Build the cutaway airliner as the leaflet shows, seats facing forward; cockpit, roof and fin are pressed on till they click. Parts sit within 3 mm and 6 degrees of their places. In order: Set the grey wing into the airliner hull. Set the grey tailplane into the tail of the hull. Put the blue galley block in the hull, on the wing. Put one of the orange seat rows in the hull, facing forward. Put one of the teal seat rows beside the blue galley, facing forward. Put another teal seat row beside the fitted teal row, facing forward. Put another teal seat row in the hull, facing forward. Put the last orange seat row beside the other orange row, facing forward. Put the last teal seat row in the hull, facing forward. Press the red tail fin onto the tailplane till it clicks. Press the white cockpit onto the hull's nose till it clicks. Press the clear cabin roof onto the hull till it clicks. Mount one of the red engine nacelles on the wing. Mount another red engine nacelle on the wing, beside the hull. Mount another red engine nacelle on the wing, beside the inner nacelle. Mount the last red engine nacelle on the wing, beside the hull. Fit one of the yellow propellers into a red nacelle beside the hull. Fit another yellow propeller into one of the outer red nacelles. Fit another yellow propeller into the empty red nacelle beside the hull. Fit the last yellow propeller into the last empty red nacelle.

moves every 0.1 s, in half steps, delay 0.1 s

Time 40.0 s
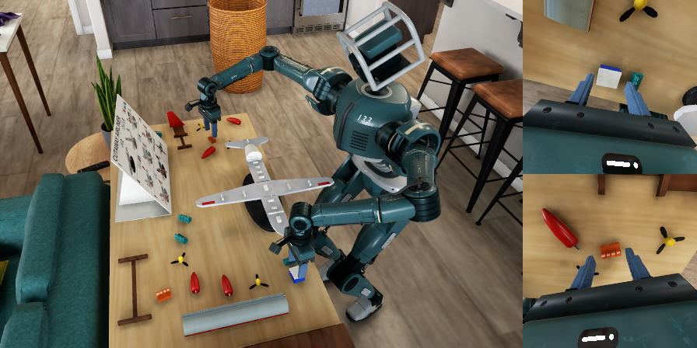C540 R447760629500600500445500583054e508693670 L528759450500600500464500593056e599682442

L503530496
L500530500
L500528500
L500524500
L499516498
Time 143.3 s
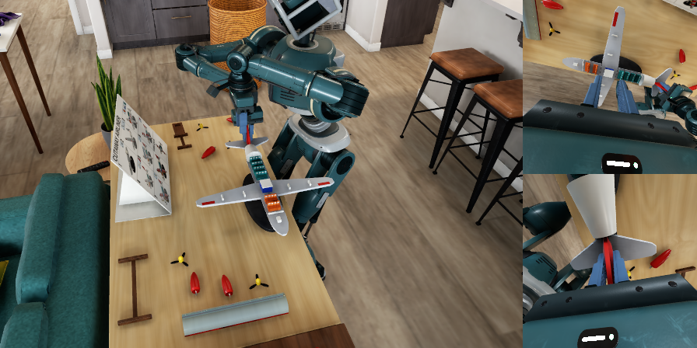C540 R487740587501600500403501475013e429677635 L486677513499600500473500596028e556639491

R500508500498500501500
hold
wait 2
R500506500
R500512500
R500518500
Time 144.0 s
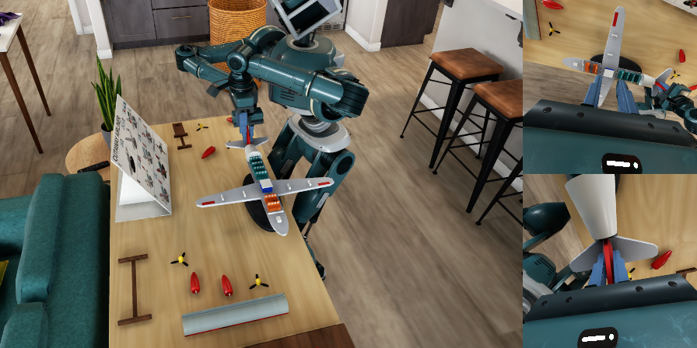C540 R487741587501600499403500475013e429678635 L486677513498600500473500596028e556639491

R500522500
R500526500
R500530500
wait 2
R500524500
R500516500
R500508500
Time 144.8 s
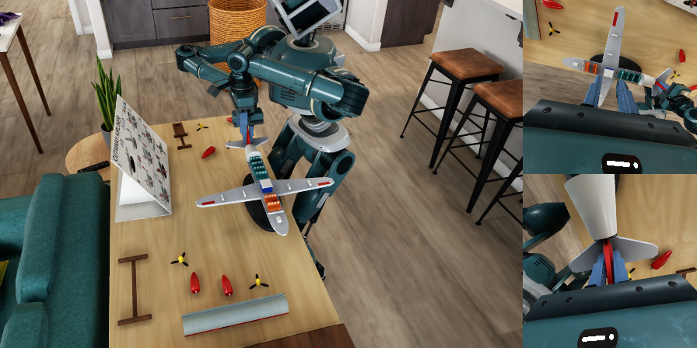C540 R487741587500600499403500475013e429678635 L486677514498600500473500596028e556639491

R500502500
R500498500
hold
hold
R500498500499500498512
hold
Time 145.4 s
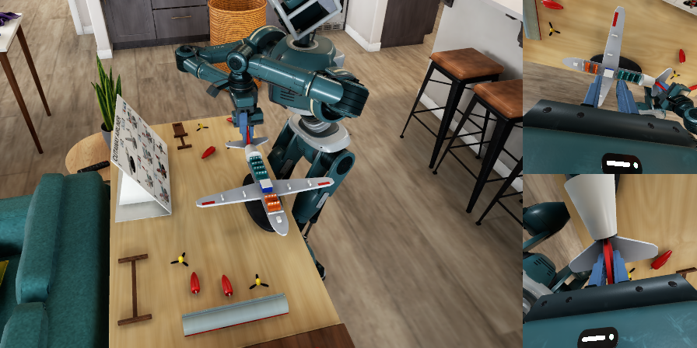C540 R487741587501600499403500475013e429678635 L486677513498600500473500596028e556639491

hold
hold
R500494500
R500460500
R500422500501500502500
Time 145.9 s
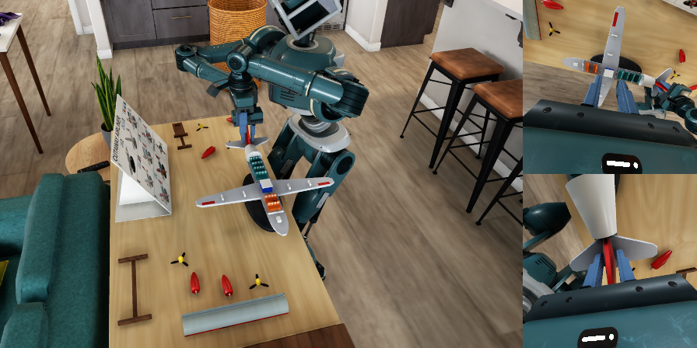C540 R487740587501600499403501475025e429678635 L486677513499600500473500596028e556639491

R500400500
R496404502
R476434510500506500500
R450468521500512500500
R424486532502518499500
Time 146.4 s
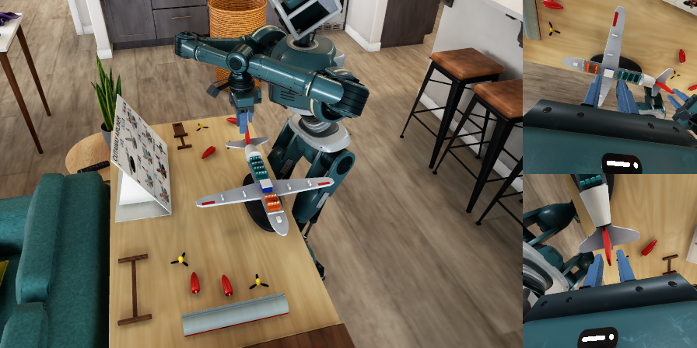C540 R484719588500600499403500477025e429666638 L486677513498600500473500596028e556639491

R405486539502522499540e488498605
R399488540500524500540
R397488541500524500540
R398492543501524502533
R397492541501524502500
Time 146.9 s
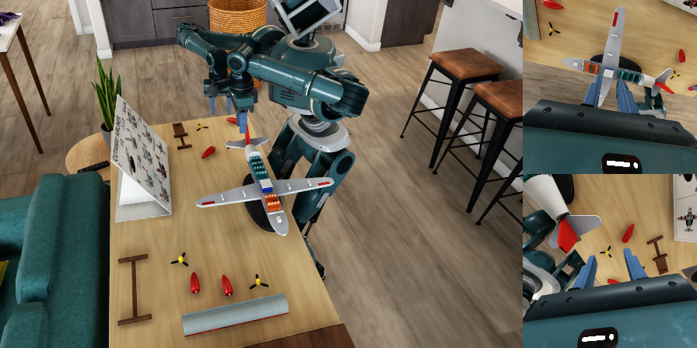C540 R459715598501600499400501497053e427667664 L486677513498600500473500596028e556639491

R396494542501524502500
R397494541502524499500
R398498543500524500500
R398500543501524502500e515502544
R396502542501526502500e514500536
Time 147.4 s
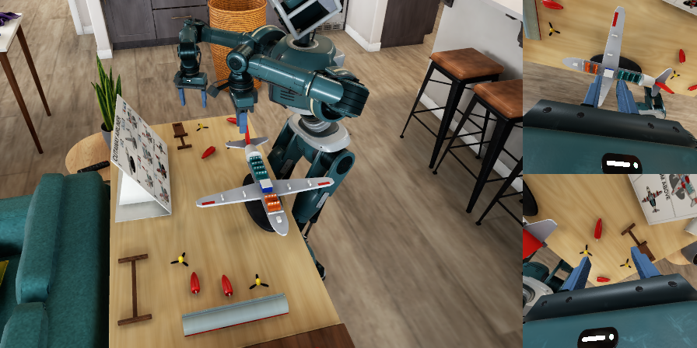C540 R432714609501600499402501519072e430669682 L486677513498600500473500596028e556639491

R397504541501524502500
R397508541500524500500
R399512540500524500500
R399516540501524502500
R401520539501524502500
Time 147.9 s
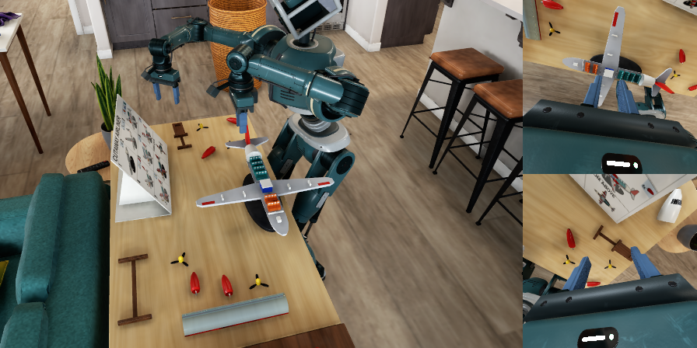C540 R405716620501600500408501540072e433671689 L486677513498600500473500596028e556639491

R401528539501524502500
R401534539498522501500
R406540536499522503500
R408548535501522502500
R413560533501520502500
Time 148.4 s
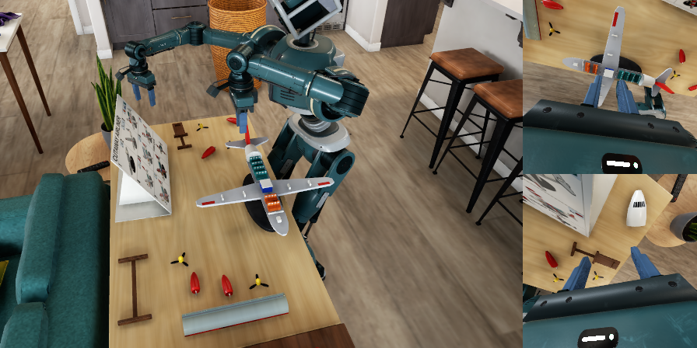C540 R380725631500600500419500558072e431674687 L486677513498600500473500596028e556639491

R422572528500518500500
R436584524501514502500
R448592517501512502500
R465590511499508503500
R479578504499504503500
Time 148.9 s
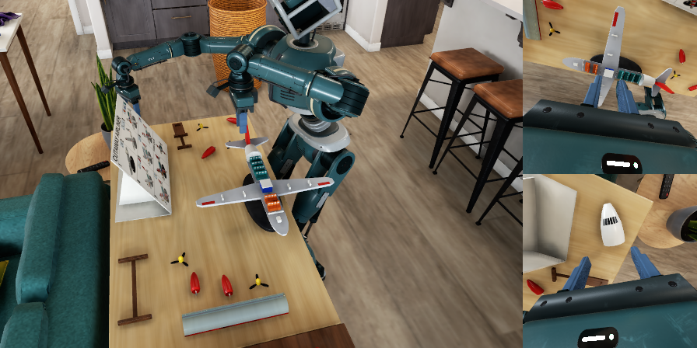C540 R363745638501600501427500569072e428681676 L486677513498600500473500596028e556639491

R491558500
R497536499
R499518498
R499508498
R499504498
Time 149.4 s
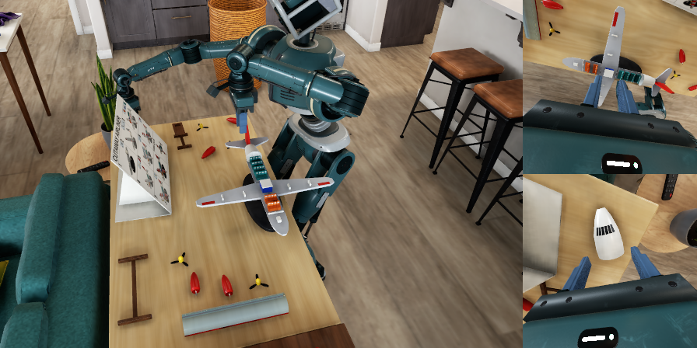C540 R362756639500600501428499569072e428687671 L486677513498600500473500596028e556639491

hold
R500500500
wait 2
R500510500
R501524502499502498500
R500544500
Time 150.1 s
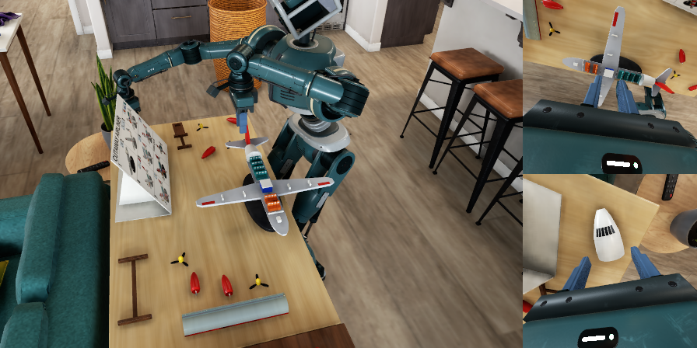C540 R362758639499600501428499569072e428687671 L486677513499600500473500596028e556639491

R500554500
R502548499
R500530500
R499516498
R500510500
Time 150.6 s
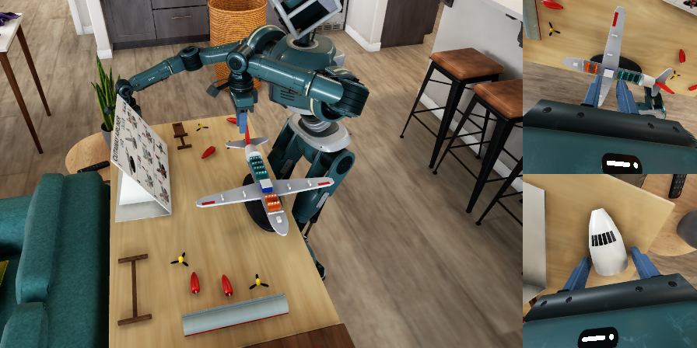C540 R362768639500600501428500570072e428693667 L486677513499600500473500596028e556639491

hold
hold
R500500500500500500474
hold
hold
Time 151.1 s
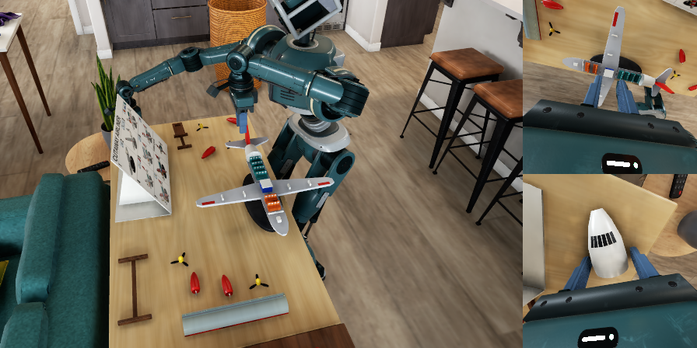C540 R362769639500600501428500570065e428693666 L486677513499600500473500596028e556639491

hold
hold
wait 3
R507482501
R519460502
R535438507500498500500e508456572
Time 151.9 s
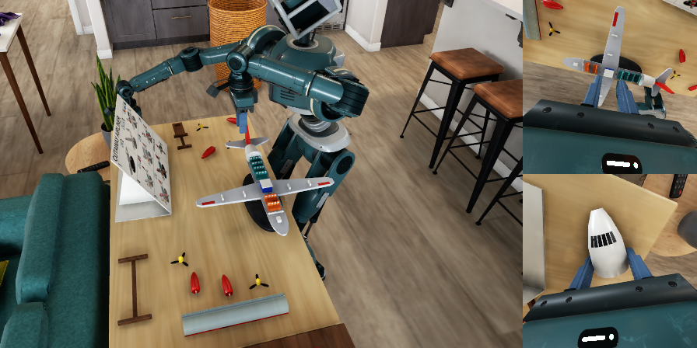C540 R362768639500600501428500570057e428693668 L486677513499600500473500596028e556639491

R552424510
R568418510499496498500
R576416509499492498500
R582420503500490500500
R585424495500490500500
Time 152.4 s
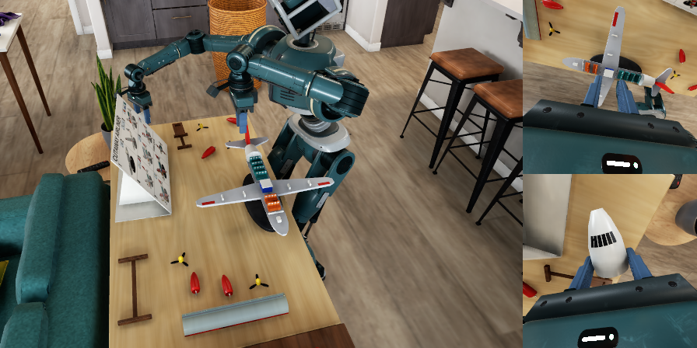C540 R376749641500600500426500567057e432682688 L486677513499600500473500596028e556639491

R587430481501488497500
R586432466501484497500
R579442444501482497500
R570452426500482500500
R557464408500480500500
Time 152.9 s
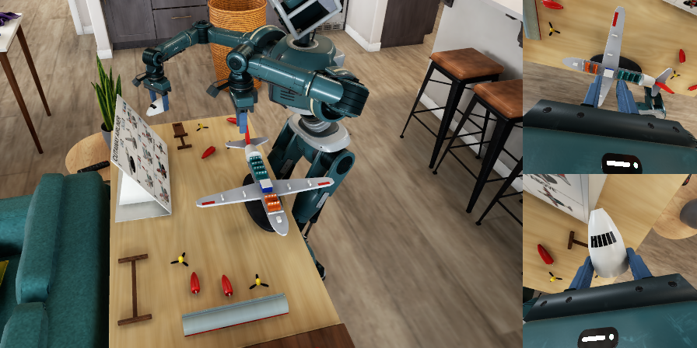C540 R397732634500600500419500558057e437676698 L486677513499600500473500596028e556639491

R546476400500480500500
R535484392499480498500e466488419
R528490387499480498500
R521494386500480500500
R516498386500482500500
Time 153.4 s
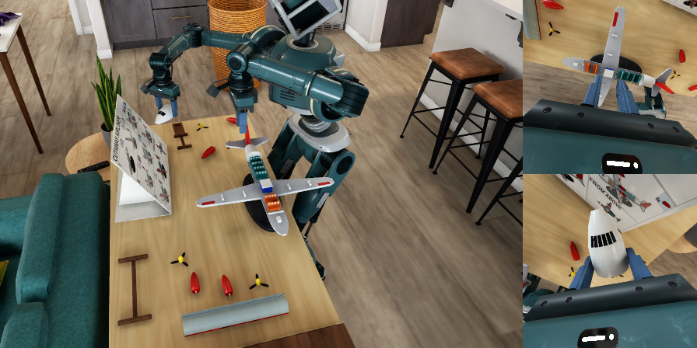C540 R409726608500600500410500543057e429674680 L486677513499600500473500596028e556639491

R512500386500482500500
R508502388498482501500
R508504402498484501500
R510502419498486501500
R510500441500490500500
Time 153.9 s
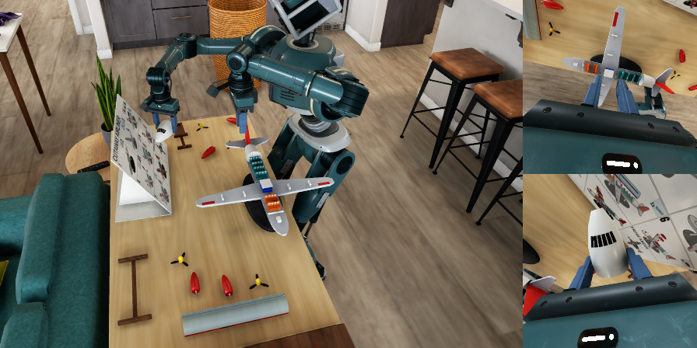C540 R412726580500600501404500528057e426674653 L486677513499600500473500596028e556639491

R508500462500494500500
R504500482
hold
hold
hold
B499503502
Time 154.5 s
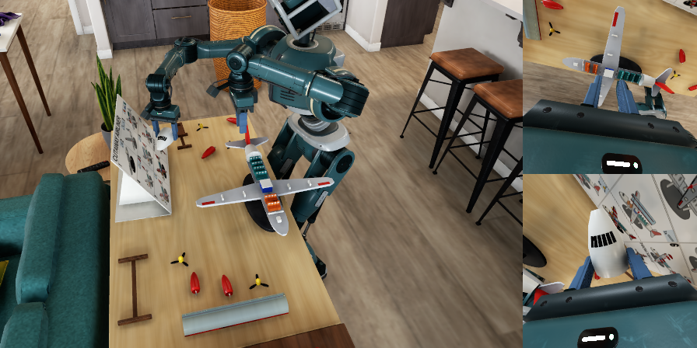C540 R414726571501600501403500523057e427674644 L486677513499600500473500596028e556639491

B497507504
R502498499 B494513508
B491518511
B489523514
B487526517
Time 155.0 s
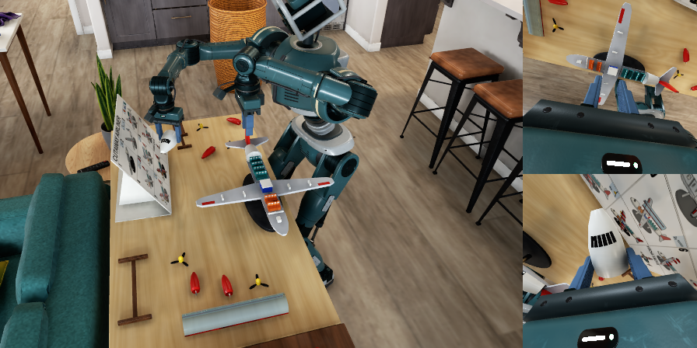C540 R419726565501600501402501521057e431674639 L492677509499600500471500596028e563639489

B486530519
B484533521
B483536522
B482537523
B482538524
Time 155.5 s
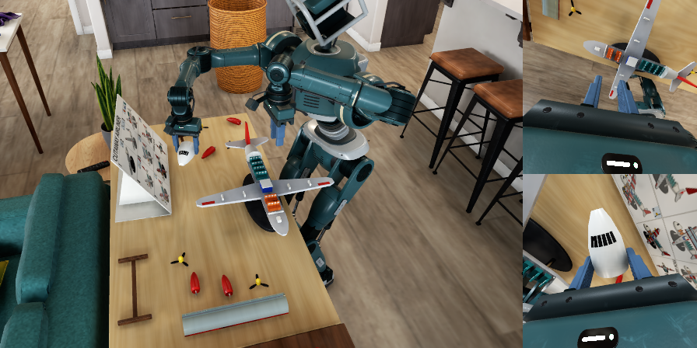C540 R438726547500600501401500514057e444674621 L514677496499600500465500594028e586639481

R500500500 B481538525
B482537524
B483536523
B484534521
B484532520
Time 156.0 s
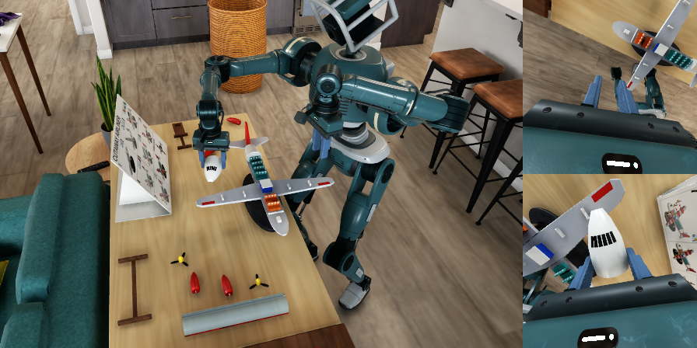C540 R462726527500600501400500506057e462674601 L543677483498600499457500590028e616639473

B486529518
B488524516
B491520513
B493515509
B496510506
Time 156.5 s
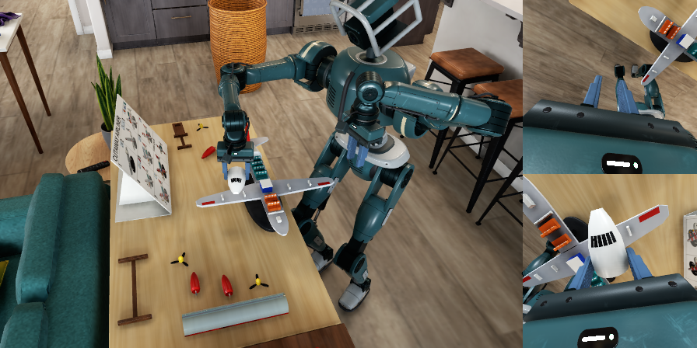C540 R481726513500600501400500500057e476674587 L565677475499600499451500587028e638639470

hold
hold
hold
hold
hold
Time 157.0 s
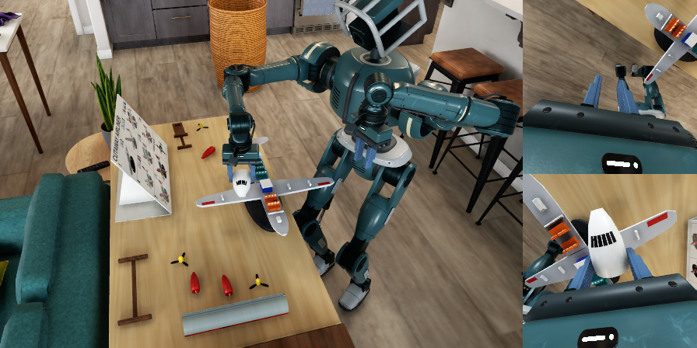C540 R484726511500600501400500499057e479674585 L568677473499600499450500587028e642639469

hold
hold
R516502487500496500500
R536506473500492500500
R560514454500486500500
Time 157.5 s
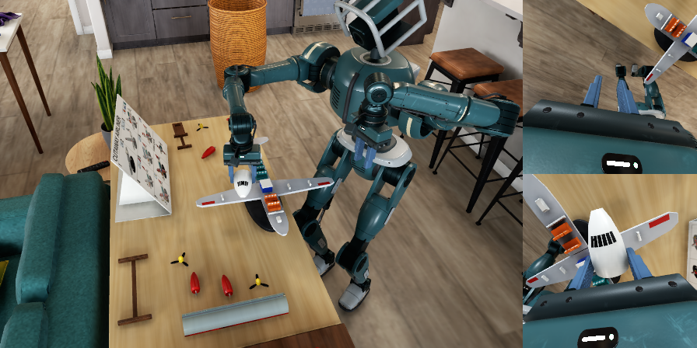C540 R486726509500600501400501497057e479674584 L568677473499600499450500587028e642639469

R573520441500484500500
R583526433498480501500
R586532432498480501500
R576536441500482500500
R559536452500486500500
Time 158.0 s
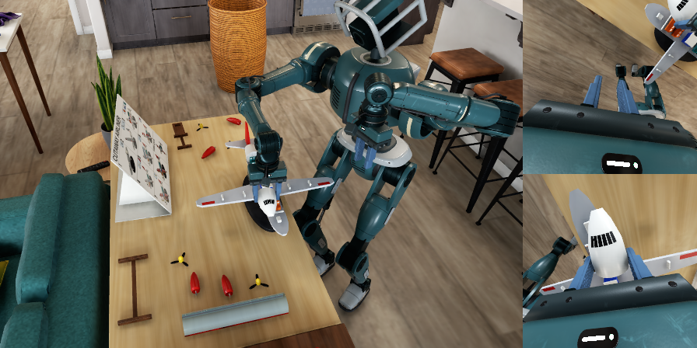C540 R506733494500600501402500481057e489677568 L568677473499600499450500587028e642639469

R537532470
R518526486498496501500
R504516496
R504508498
R502504499
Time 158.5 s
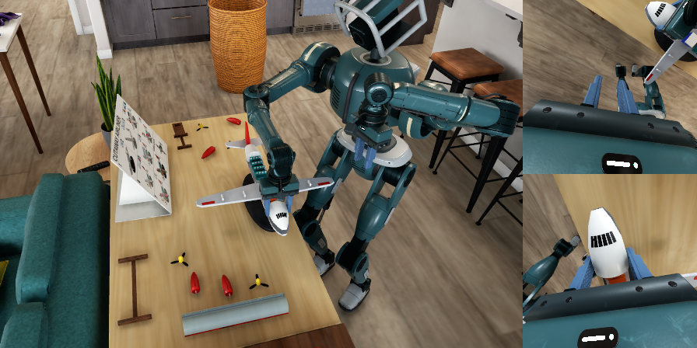C540 R513739488499600500403500476057e496680561 L568677473499600499450500587028e642639469

hold
R500500500
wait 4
R500502500
R499506498
R497508499501500497500
R498506501
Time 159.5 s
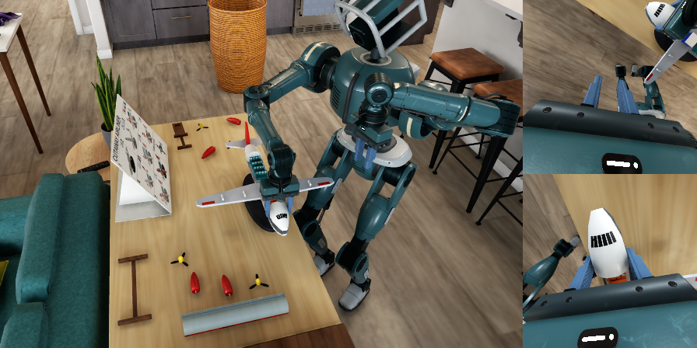C540 R513740488499600500403500476057e496681561 L568677473499600499450500587028e642639469

R500506500
hold
R500506500
R500506500
R500506500
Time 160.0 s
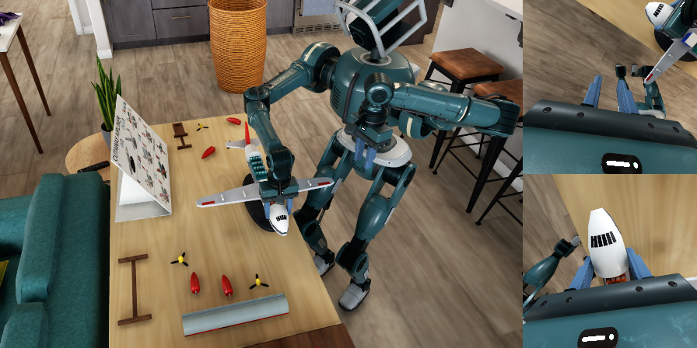C540 R513742488501600501403501476057e497682561 L568677473499600499450500587028e642639469

R500506500
R500506500
R500506500
hold
hold
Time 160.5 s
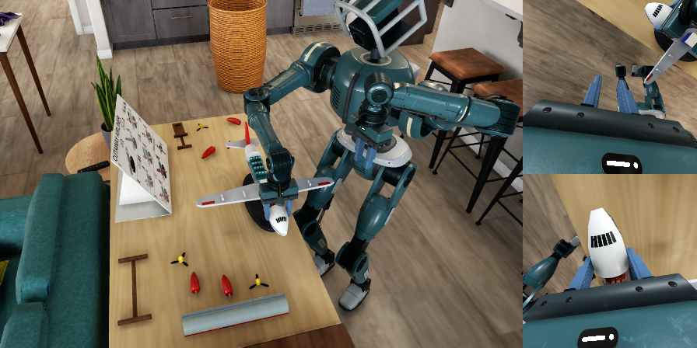C540 R513744488501600501403501476057e497683561 L568677473499600499450500587028e642639469

R500506500
R500512500
R500518500
R501522502
R501528502
R501532502
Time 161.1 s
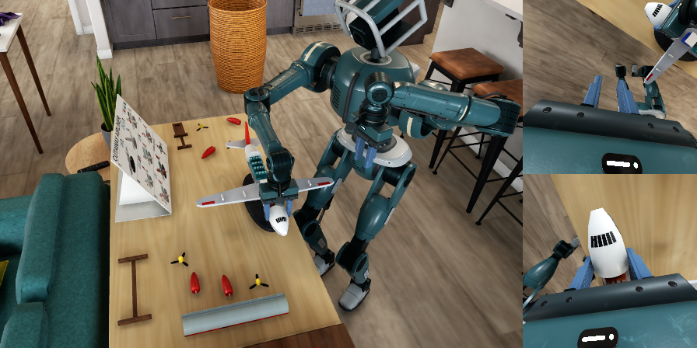C540 R513744488500600500403500476057e497683561 L568677474499600499450500587028e642639469

hold
R501532502503500501500
hold
hold
R500536500
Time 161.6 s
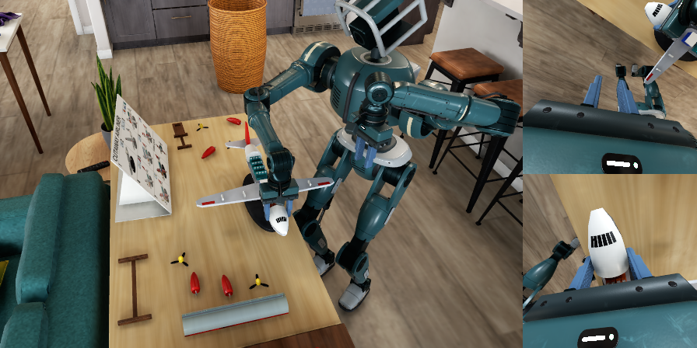C540 R513744488500600499403500476057e496683561 L568677474499600499450500587028e642639469

R500540500
R500540500
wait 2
R500530500
R500520500
R500510500
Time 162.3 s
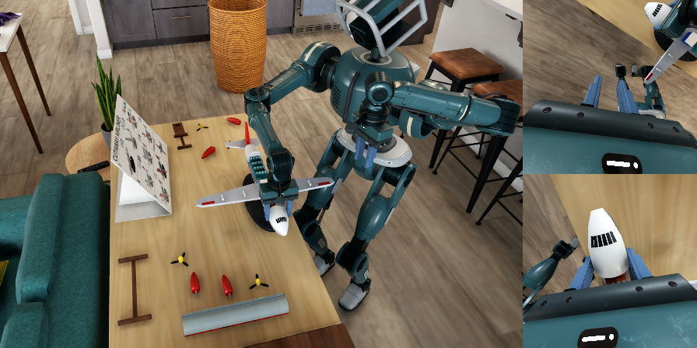C540 R513744488500600500403500475057e497683561 L568677474498600499450500587028e642639469

R500500500
R500498500
R500496500
hold
hold
R500500500500500500500
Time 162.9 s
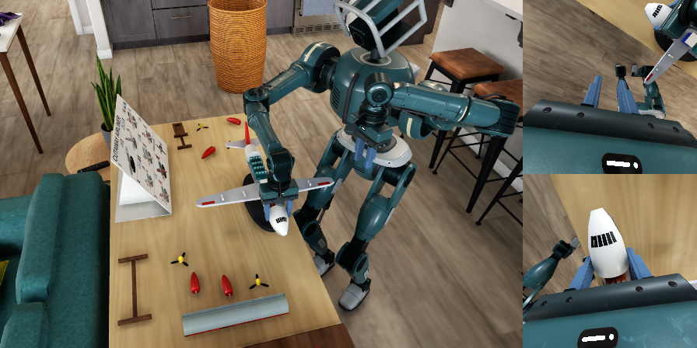C540 R513744488500600500403500475057e496683561 L568677473499600499450500587028e642639469

hold
hold
hold
R500500500500500500511
hold
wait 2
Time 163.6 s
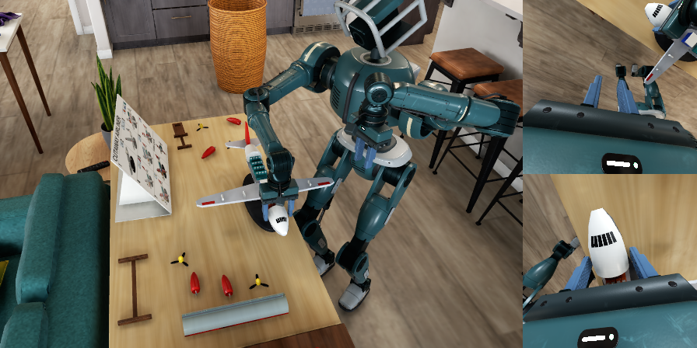C540 R513744488500600500403500475068e496683561 L568677473499600499450500587028e642639469

R500484500
R500444500
R494420501500492500500
R479438504500476500500
R462472506500456500500
R446488505500438500500
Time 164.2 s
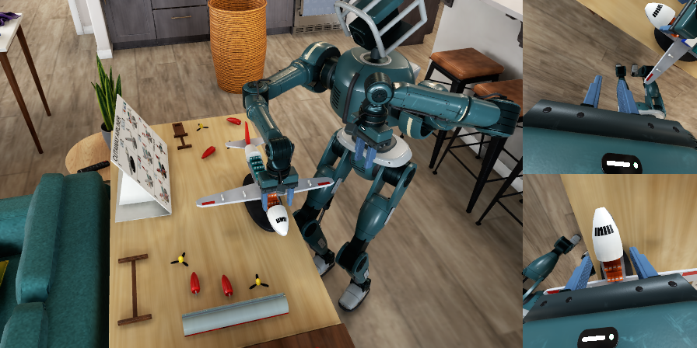C540 R511732489500600500405500468068e495677562 L568677473499600499450500587028e642639469

R437492505500426500500
R432494507500420500500
R432498507500420500504
R434498507500420500500
R436498506500422500500
